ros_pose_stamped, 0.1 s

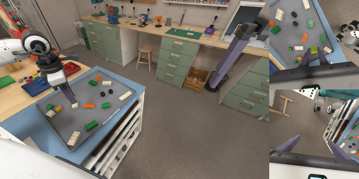R 410 -163 1188, 0 0 -100, 0 100 0, 128. L 354 413 981, 0 0 -100, -60 -80 0, 30. Base. Head 20 45. Camera 146 27 1368, 66 24 -71, 34 -94 0
right_pose: {position: {x: 0.4100, y: -0.1625, z: 1.1878}, orientation: {x: 0.000, y: 1.000, z: 0.001, w: 0.000}}
right_gripper: {position: 0.1280}
left_pose: {position: {x: 0.3539, y: 0.4134, z: 0.9811}, orientation: {x: -0.948, y: 0.318, z: -0.002, w: 0.001}}
left_gripper: {position: 0.0304}
base: {forward: 0.0000, left: 0.0000, turn_left: 0.000}
head: {pan: 0.348, tilt: 0.786}

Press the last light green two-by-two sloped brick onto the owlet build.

right_pose: {position: {x: 0.4102, y: -0.1613, z: 1.1881}, orientation: {x: 0.000, y: 1.000, z: 0.000, w: 0.000}}
left_pose: {position: {x: 0.3539, y: 0.4145, z: 0.9809}, orientation: {x: -0.948, y: 0.318, z: -0.001, w: 0.000}}
left_gripper: {position: 0.0204}
base: {forward: 0.0186, left: 0.0005, turn_left: 0.106}
head: {pan: 0.345, tilt: 0.786}
